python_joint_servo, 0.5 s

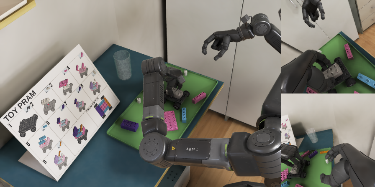R joints 2 41 19 133 65 -72 55, 411 -249 133, 19 74 -64, 97 -25 0, 44, tips 15 17 124, 24 76 125, 6 77 125, -10 40 66, -21 39 59. L joints 68 14 -60 84 82 -77 -32, 471 -57 58, -2 0 -100, 1 100 0, 25, tips 16 -25 124, 24 -66 125, 5 -65 125, -10 -43 56, -22 -42 51. Torso joints 264. Base. Camera -26 767 1034, 44 -54 -71, -82 -57 -8
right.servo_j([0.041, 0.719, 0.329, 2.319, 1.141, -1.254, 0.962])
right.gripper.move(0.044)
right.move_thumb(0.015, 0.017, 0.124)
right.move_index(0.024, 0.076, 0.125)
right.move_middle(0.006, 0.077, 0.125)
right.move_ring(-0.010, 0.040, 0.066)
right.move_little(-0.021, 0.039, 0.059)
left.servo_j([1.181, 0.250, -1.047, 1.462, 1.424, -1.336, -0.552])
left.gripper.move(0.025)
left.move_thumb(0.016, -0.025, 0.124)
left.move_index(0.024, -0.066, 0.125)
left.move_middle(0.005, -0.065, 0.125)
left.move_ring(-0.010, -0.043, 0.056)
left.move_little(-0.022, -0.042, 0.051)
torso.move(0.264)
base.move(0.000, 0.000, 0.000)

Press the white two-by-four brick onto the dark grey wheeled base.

right.move_ring(-0.010, 0.041, 0.066)
left.servo_j([1.179, 0.252, -1.047, 1.467, 1.419, -1.330, -0.552])
left.gripper.move(0.031)
left.move_thumb(0.015, -0.023, 0.124)
left.move_index(0.024, -0.069, 0.125)
left.move_middle(0.005, -0.067, 0.125)
